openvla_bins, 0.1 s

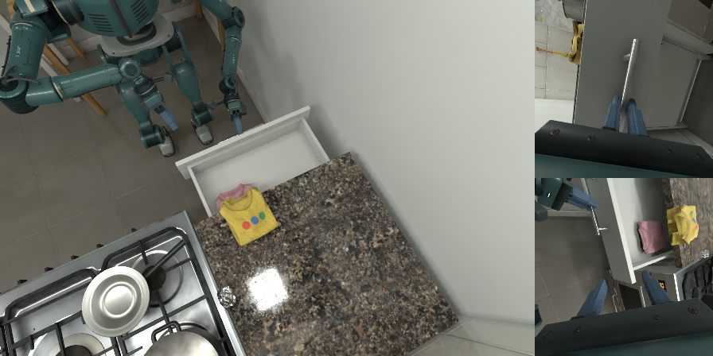R -323 -189 1034, 42 67 61, 36 49 -80, 60. L -107 -176 1223, 25 97 -3, -12 6 99, 12. Base. Camera 1124, 2 -35 -94

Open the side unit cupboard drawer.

128 128 128 128 128 128 140 128 128 128 128 128 128 18 116 128 128
